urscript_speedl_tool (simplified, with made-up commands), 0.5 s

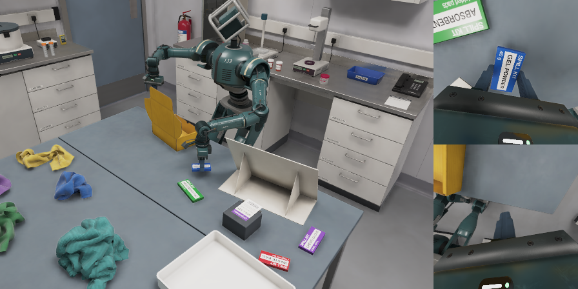R -347 868 1968, 0 100 1, -97 0 24, 0. L -33 974 1372, -1 100 0, -12 0 99, 50. Base. Camera 1028, 2 53 85, 100 -4 0

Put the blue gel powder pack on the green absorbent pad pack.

right: speedl(in_tool([0.000, 0.000, 0.000, 0.00, 0.00, 0.00]), a=5)
right: rq_move(255)
left: speedl(in_tool([0.021, 0.021, -0.029, 0.00, 0.00, 0.73]), a=5)
left: rq_move(147)
set_base([0.000, 0.000, 0.000])
